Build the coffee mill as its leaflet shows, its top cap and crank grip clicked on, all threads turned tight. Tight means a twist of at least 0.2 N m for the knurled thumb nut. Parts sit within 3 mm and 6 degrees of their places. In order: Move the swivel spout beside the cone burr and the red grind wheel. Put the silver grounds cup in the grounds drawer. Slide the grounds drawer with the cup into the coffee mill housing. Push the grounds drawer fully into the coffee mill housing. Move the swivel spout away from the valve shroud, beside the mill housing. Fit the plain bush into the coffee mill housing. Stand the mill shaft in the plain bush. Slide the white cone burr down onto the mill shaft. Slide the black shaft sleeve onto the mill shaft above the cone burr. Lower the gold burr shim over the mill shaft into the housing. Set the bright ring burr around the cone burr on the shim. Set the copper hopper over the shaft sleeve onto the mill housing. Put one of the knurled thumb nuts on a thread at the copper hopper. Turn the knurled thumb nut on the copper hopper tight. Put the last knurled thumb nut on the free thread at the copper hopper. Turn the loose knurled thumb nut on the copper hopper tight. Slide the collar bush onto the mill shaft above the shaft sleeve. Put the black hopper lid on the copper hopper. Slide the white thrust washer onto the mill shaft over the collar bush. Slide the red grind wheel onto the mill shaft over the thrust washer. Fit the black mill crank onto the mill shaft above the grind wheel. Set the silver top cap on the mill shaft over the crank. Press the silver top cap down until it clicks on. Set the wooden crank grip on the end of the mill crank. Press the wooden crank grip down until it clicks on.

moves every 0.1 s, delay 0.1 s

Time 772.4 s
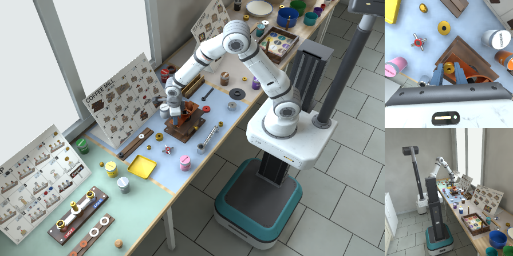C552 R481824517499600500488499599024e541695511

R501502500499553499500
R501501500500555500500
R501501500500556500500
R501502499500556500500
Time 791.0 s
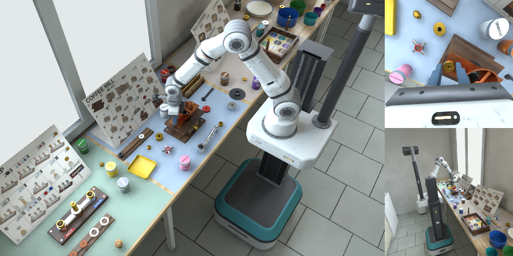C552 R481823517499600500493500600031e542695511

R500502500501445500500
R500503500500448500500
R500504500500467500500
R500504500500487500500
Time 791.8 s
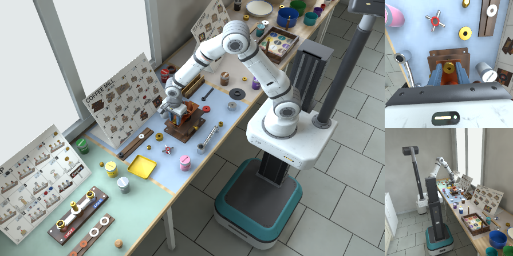C552 R481825517499600500418499557031e541696511

hold
hold
R500500500500504500500
R500500500500522500500
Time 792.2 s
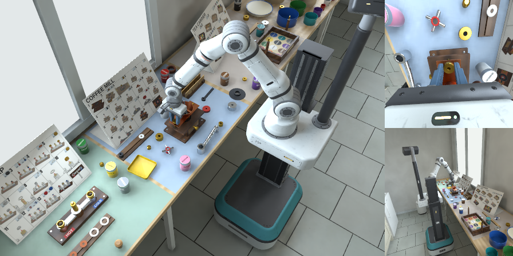C552 R481825517499600500418499558024e541696511

R500501500500542500500
R501501500500553500500
R501501500499555500500
R501501500499555500500
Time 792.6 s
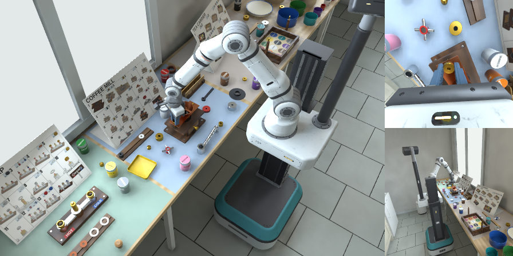C552 R481825517499600500464499593024e541696511

R501501500499555500500
R501501500499555499500
R501501499499556500500
R501501499499556500500
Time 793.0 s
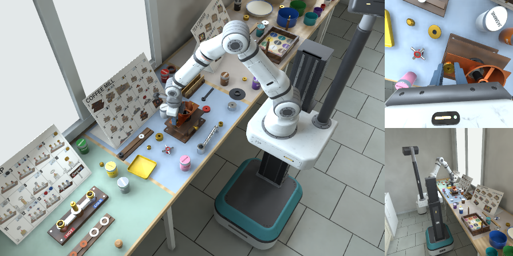C552 R481825517499600500531500595024e541696511

R501501499499555500500
R501501499499555500500
R500501499499555500500
R500501499499555500500
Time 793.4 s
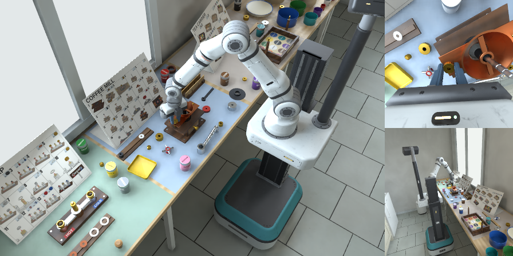C552 R481825517499600501589500545024e541696511

R500501499499555500500
R500501499499556500500
R500501499499556500500
R500501499499555501500
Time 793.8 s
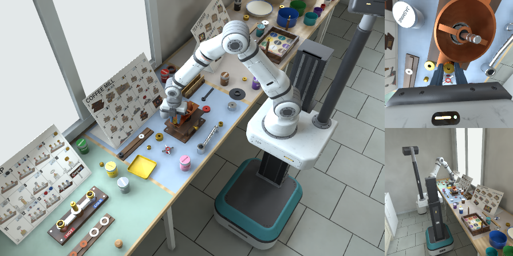C552 R481825517500600501592500460024e541696511

R499501499499555501500
R499501499500555500500
R499501499500552500500
R499501499500534500500
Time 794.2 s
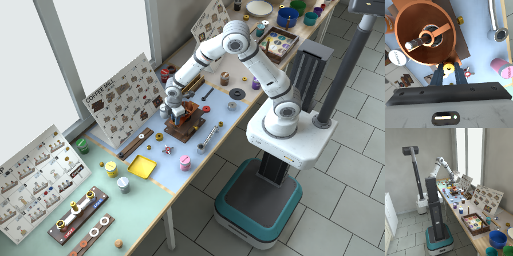C552 R481825517500600500537501407024e541696511

hold
hold
R499500499500500500490
hold
hold
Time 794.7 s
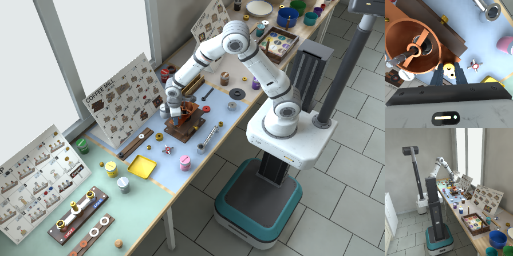C552 R481825517500600501516501401024e541696511

R499500499500499501510
R499500499500499501507
hold
hold
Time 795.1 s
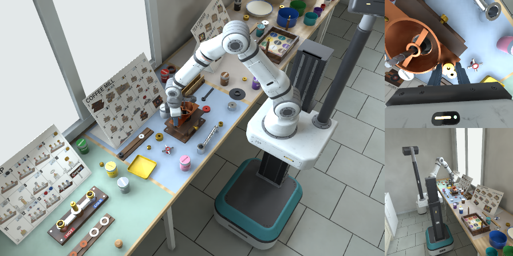C552 R481825516499600501517501401031e541696511

R500500501
hold
R500499500500496500500
R500498500500478500500
R500497500500459500500
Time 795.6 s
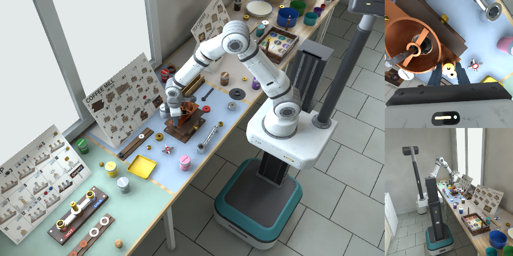C552 R481825517499600501522501402031e541695511

R500497500500448499500
R500498500500445499500
R500498500500444500500
R500498500500445500500
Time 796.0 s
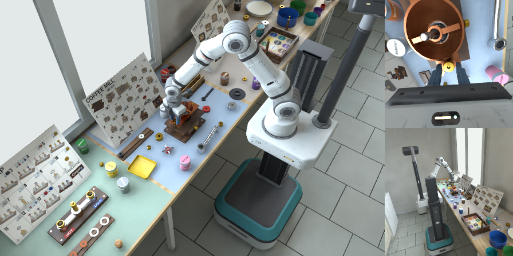C552 R481824517500600500575500434031e541695511

R500497500500445500500
R500498500500445500500
R500499500500445500500
R500499500500445500500
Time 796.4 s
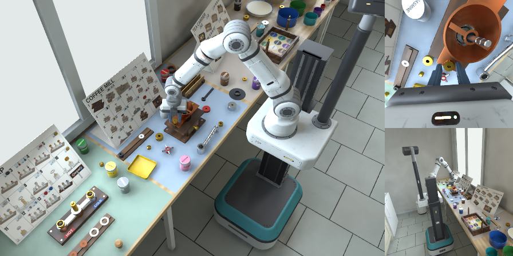C552 R481823517500600500599500517031e542695511

R500499500500444500500
R500500500500444500500
R500500500500445500500
R500500500501445500500
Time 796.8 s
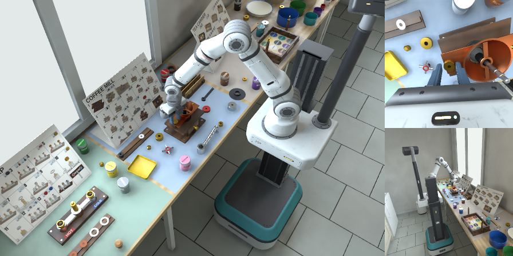C552 R481823517500600500558500582031e542695511

R500500500501445500500
R501500500500445500500
R500501500500445500500
R500501500500445500500
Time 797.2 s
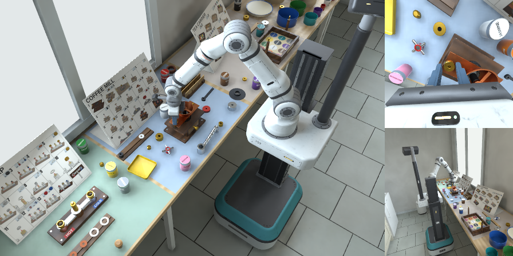C552 R481823517500600500493500600031e542695511

R500502500500445500500
R500502500500445500500
R500502501500445500500
R500502500500444500500
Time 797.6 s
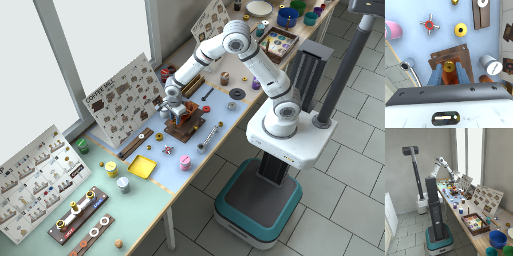C552 R481824517500600500425500566031e541695511

R500502500500444500500
R500502500501448501500
R500502500500467501500
R500501500500487500500
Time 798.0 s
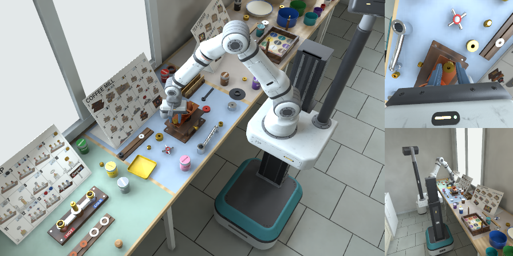C552 R481825517499600500401499487031e541696511

hold
R500500500
hold
R501500500500500500485
R500500500
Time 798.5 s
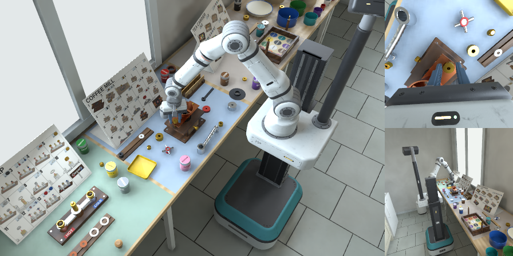C552 R481825517500600500401500483031e541696511

hold
hold
hold
hold
R500500500500512500500
